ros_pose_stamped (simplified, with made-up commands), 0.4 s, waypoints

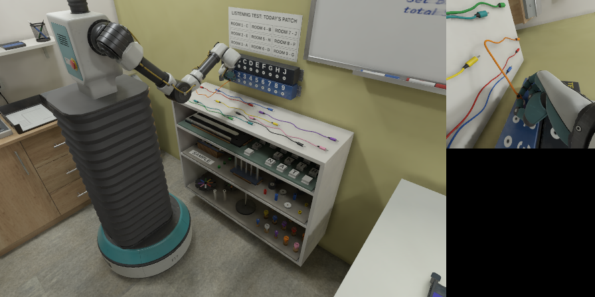R 632 -170 962, 62 -2 -78, -4 100 -5, 1, tips 18 34 107, 19 56 109, 6 45 63, -10 43 55, -22 42 50. Base. Camera -460 -1155 1549, 58 57 -58, 68 -73 -3
pose: {position: {x: 0.6323, y: -0.1696, z: 0.9621}, orientation: {x: -0.026, y: 0.944, z: -0.019, w: 0.329}}
gripper: {position: 0.0014}
thumb: {thumb_x: 0.0177, thumb_y: 0.0344, thumb_z: 0.1067}
index: {index_x: 0.0189, index_y: 0.0563, index_z: 0.1089}
middle: {middle_x: 0.0065, middle_y: 0.0453, middle_z: 0.0625}
ring: {ring_x: -0.0099, ring_y: 0.0432, ring_z: 0.0552}
little: {little_x: -0.0218, little_y: 0.0418, little_z: 0.0504}
base: {forward: 0.0000, left: 0.0000, turn_left: 0.000}

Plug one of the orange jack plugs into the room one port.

pose: {position: {x: 0.6321, y: -0.1706, z: 0.9622}, orientation: {x: -0.025, y: 0.944, z: -0.020, w: 0.329}}
gripper: {position: 0.0028}
thumb: {thumb_x: 0.0178, thumb_y: 0.0323, thumb_z: 0.1068}
index: {index_x: 0.0185, index_y: 0.0582, index_z: 0.1089}
middle: {middle_x: 0.0065, middle_y: 0.0453, middle_z: 0.0631}
ring: {ring_x: -0.0098, ring_y: 0.0433, ring_z: 0.0553}
little: {little_x: -0.0214, little_y: 0.0419, little_z: 0.0505}
